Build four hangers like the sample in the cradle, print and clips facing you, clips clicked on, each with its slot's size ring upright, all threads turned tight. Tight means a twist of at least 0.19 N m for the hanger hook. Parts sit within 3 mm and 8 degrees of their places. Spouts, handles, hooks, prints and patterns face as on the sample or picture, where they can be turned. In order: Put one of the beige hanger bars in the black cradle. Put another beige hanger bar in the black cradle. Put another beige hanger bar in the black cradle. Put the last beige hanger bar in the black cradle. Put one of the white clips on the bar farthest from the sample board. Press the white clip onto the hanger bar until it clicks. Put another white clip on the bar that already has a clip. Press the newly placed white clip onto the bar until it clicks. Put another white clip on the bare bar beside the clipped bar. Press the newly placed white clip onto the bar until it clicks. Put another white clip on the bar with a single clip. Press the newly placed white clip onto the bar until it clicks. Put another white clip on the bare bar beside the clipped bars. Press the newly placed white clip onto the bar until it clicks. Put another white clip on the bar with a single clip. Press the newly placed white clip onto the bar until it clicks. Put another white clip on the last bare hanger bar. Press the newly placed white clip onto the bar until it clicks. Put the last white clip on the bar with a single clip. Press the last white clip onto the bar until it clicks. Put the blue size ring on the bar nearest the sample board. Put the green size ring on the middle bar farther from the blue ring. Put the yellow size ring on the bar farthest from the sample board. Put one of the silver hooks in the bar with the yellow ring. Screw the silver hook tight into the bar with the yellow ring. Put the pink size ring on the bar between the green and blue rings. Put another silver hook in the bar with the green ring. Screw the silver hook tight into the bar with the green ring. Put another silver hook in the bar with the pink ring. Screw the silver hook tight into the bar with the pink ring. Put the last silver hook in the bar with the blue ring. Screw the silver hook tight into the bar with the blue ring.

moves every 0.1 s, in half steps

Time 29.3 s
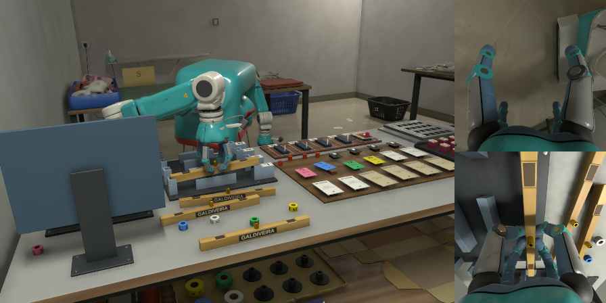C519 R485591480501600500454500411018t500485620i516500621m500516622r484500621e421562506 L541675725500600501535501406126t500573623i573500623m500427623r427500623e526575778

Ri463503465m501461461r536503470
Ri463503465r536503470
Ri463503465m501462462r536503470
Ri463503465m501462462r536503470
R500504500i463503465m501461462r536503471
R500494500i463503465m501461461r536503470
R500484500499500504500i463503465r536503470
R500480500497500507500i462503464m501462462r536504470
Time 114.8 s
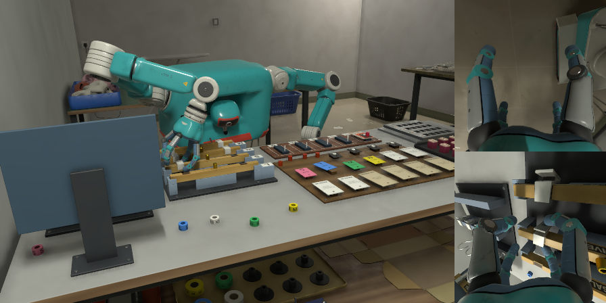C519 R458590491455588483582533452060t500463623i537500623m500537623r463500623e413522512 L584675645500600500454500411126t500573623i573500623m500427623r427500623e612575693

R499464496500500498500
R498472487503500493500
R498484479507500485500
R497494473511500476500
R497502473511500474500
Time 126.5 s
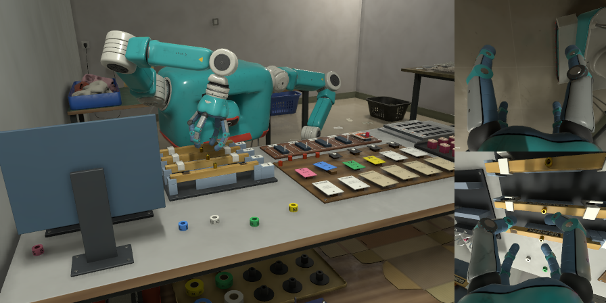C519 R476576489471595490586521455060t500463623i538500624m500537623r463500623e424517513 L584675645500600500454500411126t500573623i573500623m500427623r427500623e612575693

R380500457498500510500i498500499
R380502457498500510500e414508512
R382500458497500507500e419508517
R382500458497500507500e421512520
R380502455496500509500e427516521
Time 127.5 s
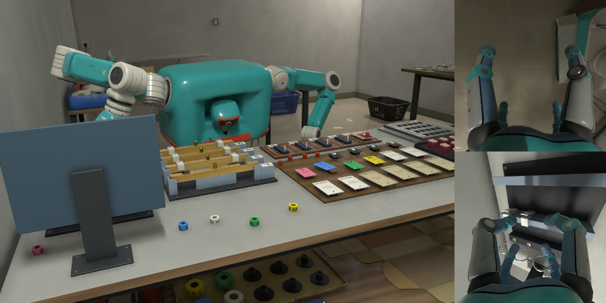C519 R413578465458589486583532453060t500463623i537500623m500537623r463500623e385525523 L584675645500600500454500411126t500573623i573500623m500427623r427500623e612575693

R420514471497500506500
R447522480
R474520489
R491514496
hold
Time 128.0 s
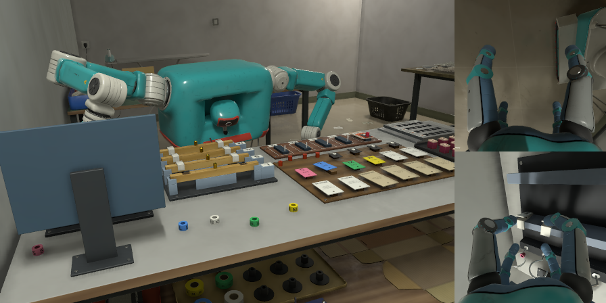C519 R403583461456589485582533453060t500463623i537500623m500537623r463500623e380528525 L584675645500600500454500411126t500573623i573500623m500427623r427500623e612575693

hold
R500498502
hold
R500500502
R500514500500502502500
R500528500
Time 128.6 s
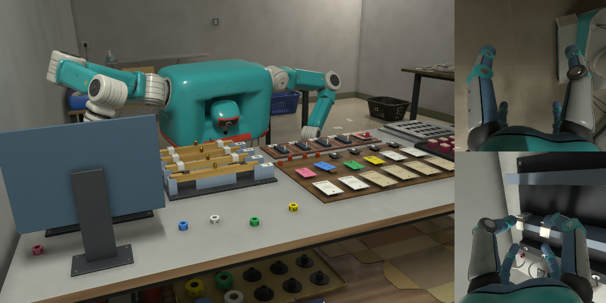C519 R403583461456589485582533453060t500463623i537500623m500537623r463500623e380528525 L584675645500600500454500411126t500573623i573500623m500427623r427500623e612575693

R500532502
R498524502t500504500i496500500m500496500r504500500
R498514502t500505500i495500500m500495500r505500500
R500506500t500505500r505500500
Rt500505500i495500500m500496500r505500500
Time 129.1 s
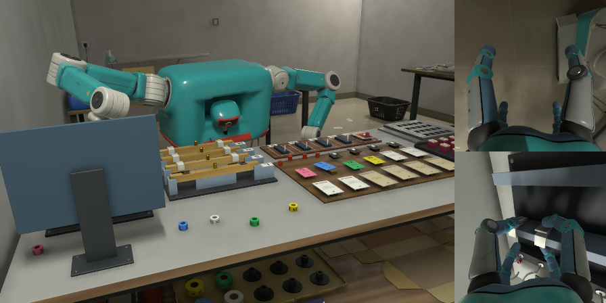C519 R403590461455588485581533452052t500468623i533500623m500533623r467500623e381530524 L584675645500600500454500411126t500573623i573500623m500427623r427500623e612575693

Rt500505500i496500500m500496500r505500500
Ri496500500m500496500r504500500
Rt500504499i495500499m500495499r506500499
Rt500510496i485500495m500485495r515500495
Rt500516493i477500490m500477490r522500490
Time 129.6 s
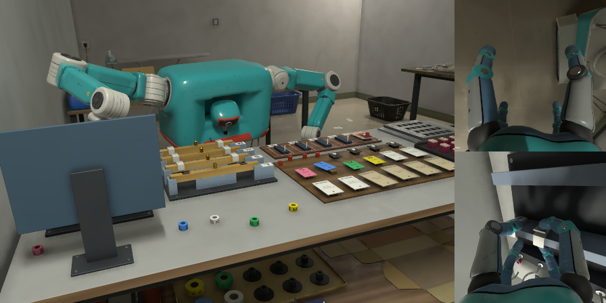C519 R403590461455588485581533452038t500476622i527500622m500528622r477500622e381530524 L584675645500600500454500411126t500573623i573500623m500427623r427500623e612575693

Rt500497501i500500501m500499501r496500501
hold
Ri502500501m500500501
Rm500498500r494500502
Ri499500500
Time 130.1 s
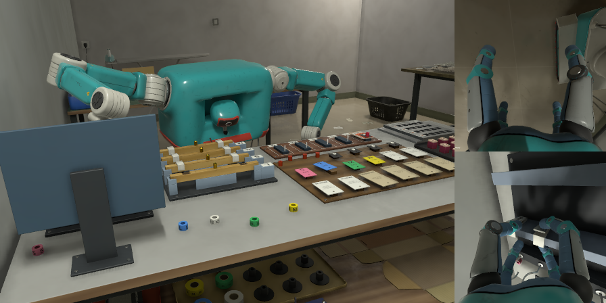C519 R403590461455588485581533452042t500473623i529500624m500529624r474500623e381530524 L584675645500600500454500411126t500573623i573500623m500427623r427500623e612575693

hold
R500488502i498500500m500497499
R500472502
R500452502e500482508
R500436502i498500499m500496499
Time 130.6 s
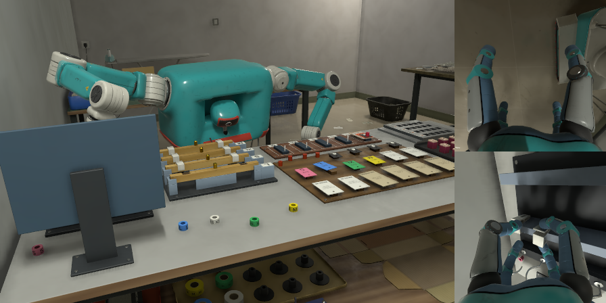C519 R403585461455588485581533452042t500473623i529500624m500528624r473500623e381528524 L584675645500600500454500411126t500573623i573500623m500427623r427500623e612575693

R506430503i497500499
R515432505
R543448510i497500499
R579472521
R605494528m500496499
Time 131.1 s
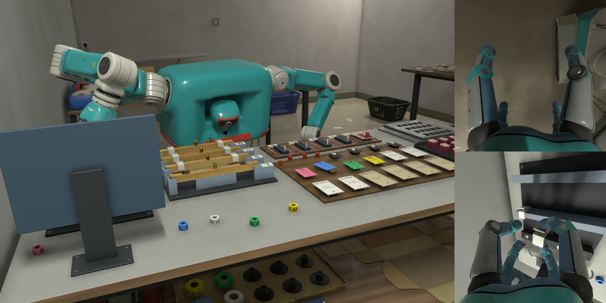C519 R412571463455588485581533452042t500473623i528500624m500528623r473500623e385524523 L584675645500600500454500411126t500573623i573500623m500427623r427500623e612575693

R615506530i496500499e563482469
R616510530e571482469
R620510531e579486470
R618512532e583492471
R616512530e586494475
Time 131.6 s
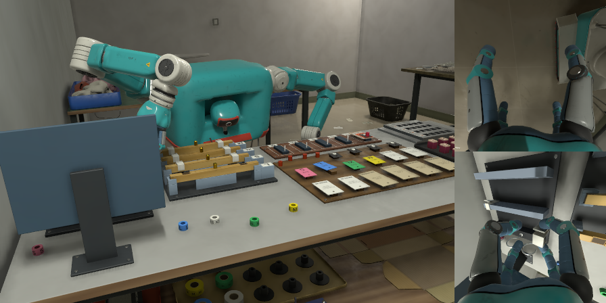C519 R444574471455588485581534452041t500473623i528500623m500528623r473500623e405520515 L584675645500600500454500411126t500573623i573500623m500427623r427500623e612575693

R607518526i496500498e583500479
R586530518e573510481
R555538508i496500498e552514485
R528536501i496500499m500495498
R508526500
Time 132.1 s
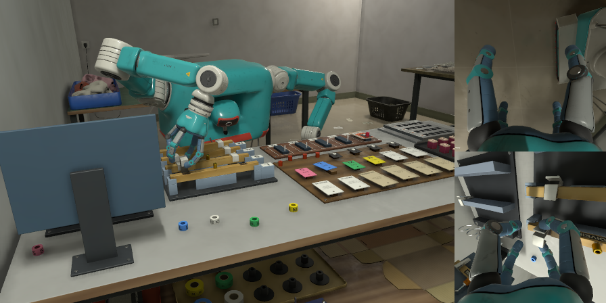C519 R463583475455588485581534452041t500473623i528500623m500528623r473500623e421522511 L584675645500600500454500411126t500573623i573500623m500427623r427500623e612575694

R500512500
Ri495500499
R500498500m500496499
hold
hold
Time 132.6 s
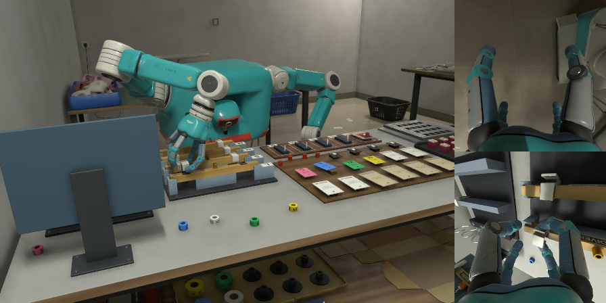C519 R464585475455588485581533452041t500473623i528500623m500527623r473500623e422523510 L584675645500600500454500411126t500573623i573500623m500427623r427500623e612575694

hold
R499502496499500504500
R501508492497498506500i495500499
R501514494
R498516500
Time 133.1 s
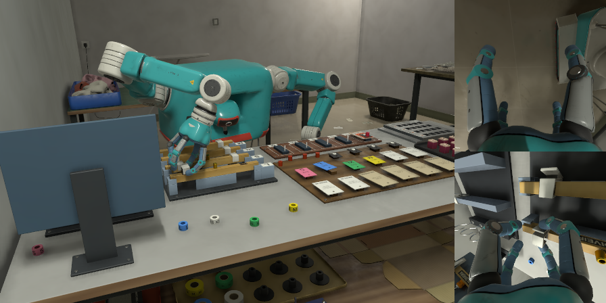C519 R464587474453587484581535453041t500473623i528500623m500527623r473500623e423524510 L584675645500600500454500411126t500573623i573500623m500427623r427500623e612575694

R498516502i494500499
R500514502t500495500i499500500m500500499r495500500
R500508502t500490500i506500500m500507499r490500500
Ri507500499m500508499
R500500502i508500499m500508500
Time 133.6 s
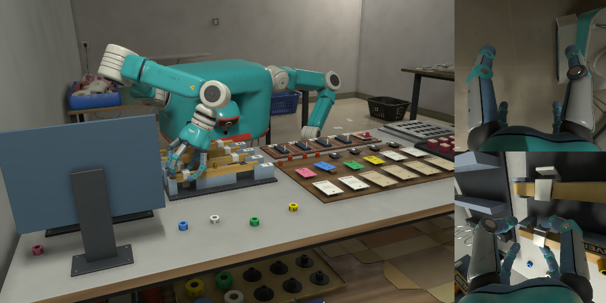C519 R464590474453587484581535453056t500464623i533500623m500534622r465500623e423525509 L584675645500600500454500411126t500573623i573500623m500427623r427500623e612575694

R500498502i505500500m500505501
R500494502m500502501
R500488500
R500474502
R498462500
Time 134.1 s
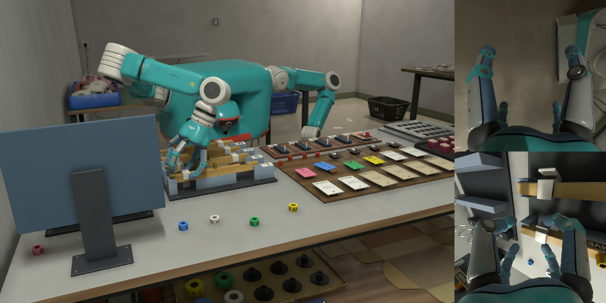C519 R464587474453587484581535453060t500463623i536500623m500537623r463500623e423524509 L584675645500600500454500411126t500573623i573500623m500427623r427500623e612575694

R497466493501500494500
R497478483504500489500
R498490477508500479500
R499498473509500471500
R497504475509500475500
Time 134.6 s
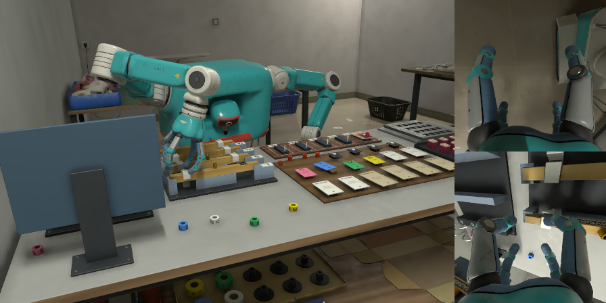C519 R464584469469594489586523454060t500463623i536500623m500537623r463500623e418524510 L584675645500600500454500411126t500573623i573500623m500427623r427500623e612575694

R496510479505500483500
R500518488
R501526496501500496500e503506496
R500526500
R498532498i503500502
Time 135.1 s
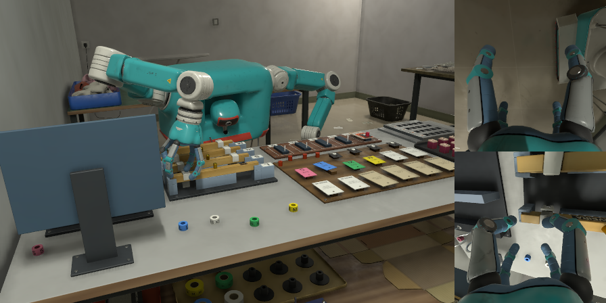C519 R464587467475596491587519455060t500463623i533500621m500537623r463500623e416526509 L584675646500600500454500411126t500573623i573500623m500427623r427500623e612575694

R497530495
Ri507500505
R496526491497502504500i509500506
Ri511500506
R496522491i512500507
R496502491i513500507
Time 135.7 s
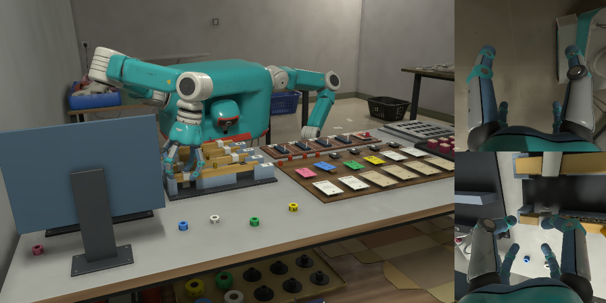C519 R464587468476597493588519456060t500463623i532500620m500537623r463500623e416527509 L584675646500600500454500411126t500573623i573500623m500427623r427500623e612575694

R494480491i515500507
R489458494i514500505
R478438498
R442446495497500506500i497500498
R405472488496500509500i492500497
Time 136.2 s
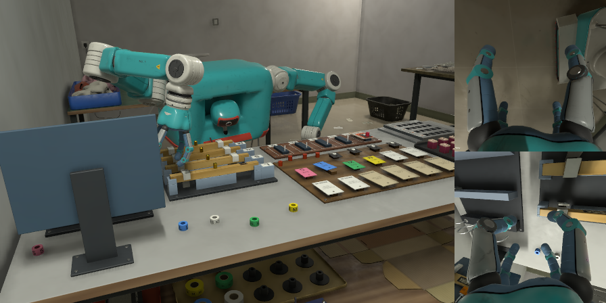C519 R455577465472596491587521455060t500463623i543500625m500537623r463500623e412523511 L584675645500600500454500411126t500573623i573500623m500427623r427500623e612575693

R381492486496500511500e427496523
R374498487496500509500i496500498e423498528
R372500486496500509500i498500499
R371502484496502511500
R371504484496500511500
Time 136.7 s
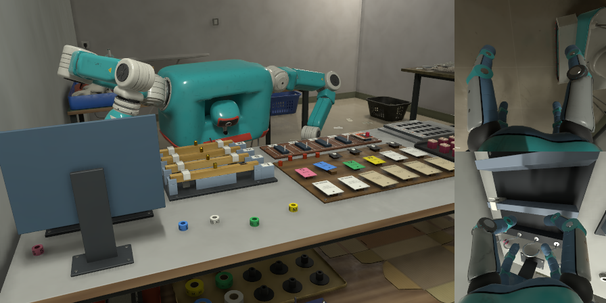C519 R421577461463592487584527453060t500463623i537500623m500537623r463500623e392525519 L584675645500600500454500411126t500573623i573500623m500427623r427500623e612575693

R373504484496500511500
R375504485496500511500
R386506487498500510500
R410514489499500508500
R438522493e481506513
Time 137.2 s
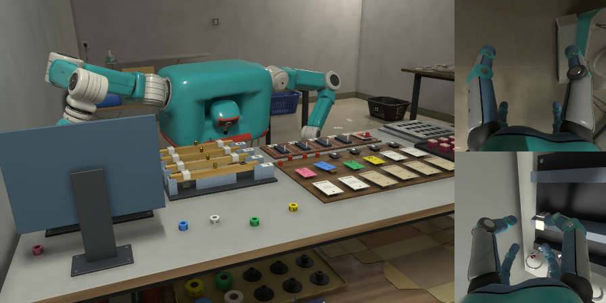C519 R392580457456589485582533453060t500463623i537500623m500537623r463500623e378529526 L584675645500600500454500411126t500573623i573500623m500427623r427500623e612575693

R468520496
R490514498
hold
hold
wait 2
R500498502
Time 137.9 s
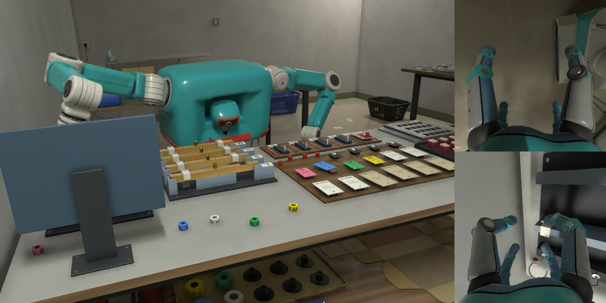C519 R390583456456588485582533453060t500463623i537500623m500537623r463500623e377529527 L584675645500600500454500411126t500573623i573500623m500427623r427500623e612575693

R500506502
R498522502
R498532502
R498530500498502500500
R500520500t500508500i495500500m500495500r505500500
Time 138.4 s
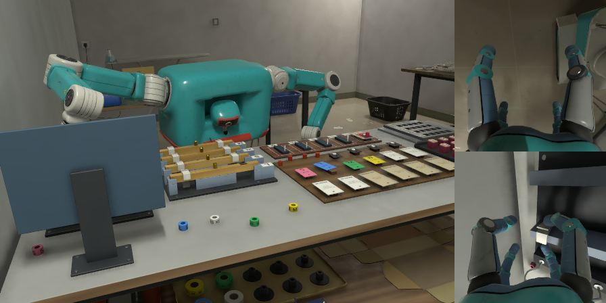C519 R390589456456588485582533452060t500463623i537500623m500537623r463500623e377531527 L584675645500600500454500411126t500573623i573500623m500427623r427500623e612575693

R500510502500500500500t500510500
Rt500504500m500495500r505500500
Rt500503500i495500500m500495500r505500500
Ri495500500m500495500r505500500
hold
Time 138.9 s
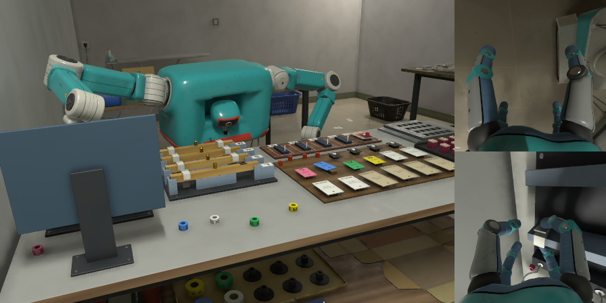C519 R390590456456588485582533452045t500472623i530500623m500530623r470500623e377531526 L584675645500600500454500411126t500573623i573500623m500427623r427500623e612575693

Rt500506498i491500497m500490497r509500497
Rt500513495i482500493m500480492r519500493
Rt500516493i477500489m500475488r522500489
Rt500495503i501500502m500500501r494500503
Rt500489505i502500502r486500506
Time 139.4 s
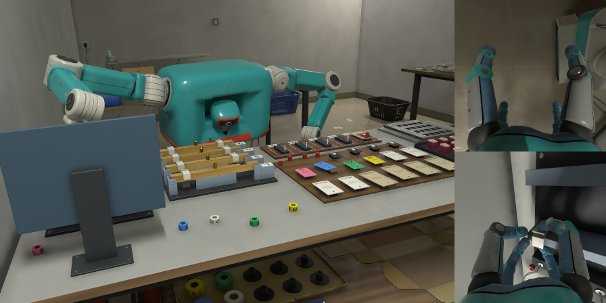C519 R390590456456588485582533452030t500484619i526500622m500527623r488500617e377531526 L584675645500600500454500411126t500573623i573500623m500427623r427500623e612575693

Ri502500502
Rr493500502
R500494500
R500480500i499500500m500497499
R500460500
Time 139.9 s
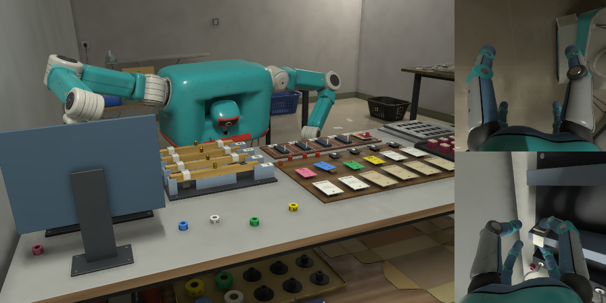C519 R390589456456588485582533452042t500473623i529500624m500529624r473500623e377531526 L584675645500600500454500411126t500573623i573500623m500427623r427500623e612575693

R500440502i498500499m500497499
R502430502m500497499
R511430504i497500499m500497499
R529440509
R564460518i497500499m500497499e522480490
